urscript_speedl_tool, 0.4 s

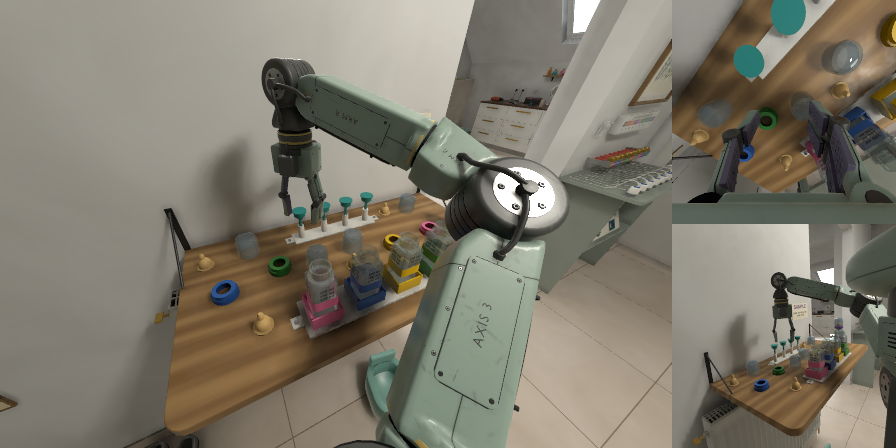R -77 266 436, 0 100 -2, 94 0 -33, 62. Base. Camera 405, 0 57 82, 100 0 0

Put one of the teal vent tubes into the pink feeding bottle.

speedl(in_tool([0.129, -0.100, 0.018, -0.02, 0.00, 0.74]), a=5)
rq_move(124)
set_base([0.000, 0.000, 0.000])
